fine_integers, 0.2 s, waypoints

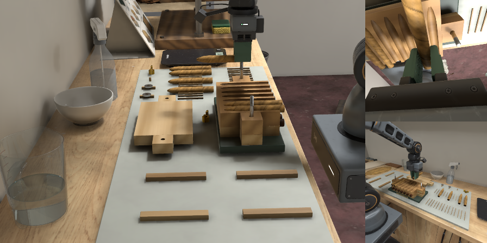R 362 -77 173, 1 0 -100, 0 -100 0, 17. Base. Camera 480 1206 557, 2 -92 -40, -100 -1 -3
36168,-7696,17251,31366,-69,124,1698,0,0,0

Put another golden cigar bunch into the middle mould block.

33120,-2831,15146,31426,-67,19,1414,4,2,3
